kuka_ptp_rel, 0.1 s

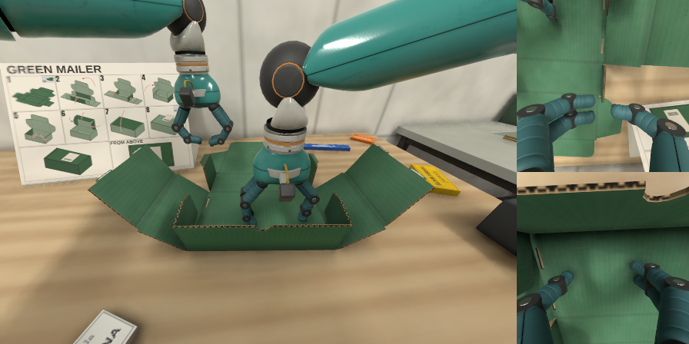R joints 85 34 -87 93 79 -72 -13, 430 -36 18, 0 1 -100, -2 100 1, 83, tips 0 -51 145, 12 46 146, -12 52 146. L joints 80 32 -57 63 73 -93 -46, 571 122 103, -2 0 -100, -1 100 0, 18, tips 0 18 126, 12 -17 128, -12 -17 128. Torso joints 477. Base. Head 0 33. Camera 195 0 270, 84 0 -54, 0 -100 0

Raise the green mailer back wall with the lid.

R: GRIP(79.2)
L: PTP_REL {A1 -0.03, A2 -0.23, A3 -0.06, A4 -0.43, A5 -0.10, A6 0.19, A7 -0.20}
L: GRIP(27.7)
